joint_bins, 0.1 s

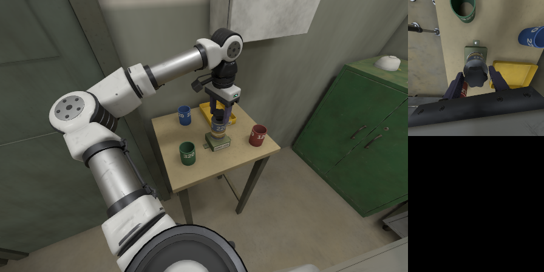R joints -31 105 73 106 72 102 -13, 658 -187 150, 1 0 -100, 91 41 1, 57. Torso joints 527. Camera 247 -21 499, 67 -18 -72, -26 -97 0

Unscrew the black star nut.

128 129 128 127 127 128 172 131 128
